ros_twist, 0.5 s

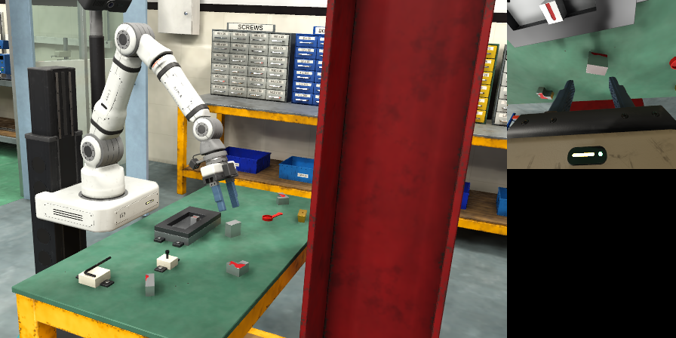R 597 -111 90, 41 -15 -90, 15 98 -10, 56. Base. Camera 1186 -1330 573, -38 89 -27, 91 40 5

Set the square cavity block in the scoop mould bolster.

twist: {linear: {x: 0.016, y: 0.006, z: -0.045}, angular: {x: 0.12, y: -0.10, z: -0.32}}
gripper: {position: 0.062}
cmd_vel: {linear: {x: 0.000, y: 0.000}, angular: {z: 0.000}}
